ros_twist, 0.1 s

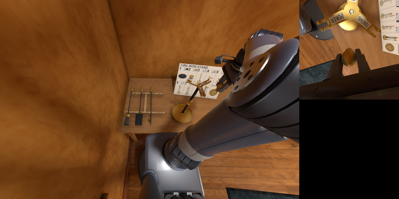R 342 -213 437, 1 0 -100, 99 -13 1, 31. Base. Head 0 57. Camera 10 153 835, 54 0 -84, 0 -100 0

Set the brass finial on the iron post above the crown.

twist: {linear: {x: 0.062, y: 0.235, z: 0.077}, angular: {x: -0.05, y: -0.07, z: 1.07}}
gripper: {position: 0.000}
cmd_vel: {linear: {x: 0.000, y: 0.000}, angular: {z: 0.00}}
head: {pan: 0.00, tilt: 0.00}
